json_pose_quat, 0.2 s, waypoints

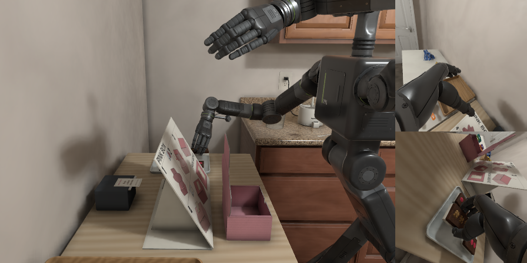R 517 -291 58, 36 3 -93, -8 100 0, 48, tips 16 16 124, 21 79 125, 4 79 125, -12 75 122, -28 77 109. L 480 359 532, 78 -14 -61, -25 -96 -10, 96, tips 15 12 123, 21 -106 124, 4 -106 125, -13 -107 122, -28 -104 102. Base. Camera 513 993 540, 1 -96 -29, -100 -1 0
{"right": {"position": [0.517, -0.291, 0.058], "rotation": [0.186, -0.039, 0.982, 0.010], "gripper": 0.048, "thumb": [0.016, 0.016, 0.124], "index": [0.021, 0.079, 0.125], "middle": [0.004, 0.079, 0.125], "ring": [-0.012, 0.075, 0.122], "little": [-0.028, 0.077, 0.109]}, "left": {"position": [0.480, 0.359, 0.532], "rotation": [0.012, 0.886, -0.138, 0.442], "gripper": 0.096, "thumb": [0.015, 0.012, 0.123], "index": [0.021, -0.106, 0.124], "middle": [0.004, -0.106, 0.125], "ring": [-0.013, -0.107, 0.122], "little": [-0.028, -0.104, 0.102]}, "base": [0.000, 0.000, 0.000]}

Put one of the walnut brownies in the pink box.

{"right": {"position": [0.498, -0.256, 0.079], "rotation": [0.183, -0.032, 0.982, 0.024], "gripper": 0.034, "thumb": [0.016, 0.022, 0.124], "index": [0.021, 0.074, 0.125], "middle": [0.004, 0.075, 0.125], "ring": [-0.012, 0.073, 0.122], "little": [-0.028, 0.075, 0.109]}, "left": {"position": [0.479, 0.359, 0.532], "rotation": [0.012, 0.886, -0.137, 0.442]}}
